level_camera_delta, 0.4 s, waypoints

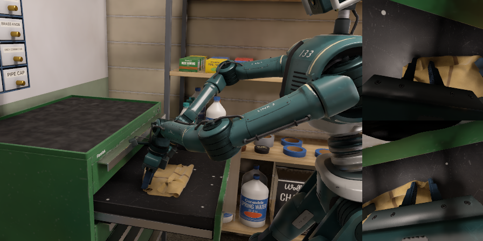R -102 489 1124, -56 82 11, 18 -1 98, 30. L -101 489 960, -27 96 5, 20 1 98, 30. Base. Camera 1265, 1 26 96, 100 -3 0

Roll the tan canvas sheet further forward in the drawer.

R500502500500500500488 L499501499500500500489 B500500500
